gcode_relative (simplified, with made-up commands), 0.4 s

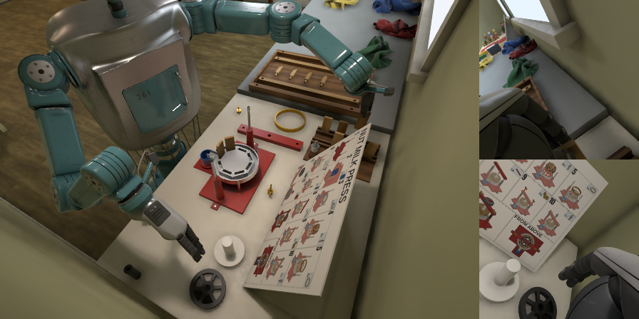R 587 -218 933, 0 0 -100, 98 17 0, 96, tips 15 -12 123, 21 105 125, 4 106 125. L 656 443 931, 24 7 -97, 29 -96 0, 3, tips 15 -38 125, 21 -55 126, 4 -57 125. Base. Camera 862 -243 1482, -49 39 -78, 68 73 -6

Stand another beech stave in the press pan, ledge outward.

T1 G91 G1 X0.0 Y0.0 Z0.0 A0.0 B0.0 C0.0 S95.9
T2 G91 G1 X-23.4 Y-44.9 Z33.1 A1.7 B-0.1 C-24.6 S0.0
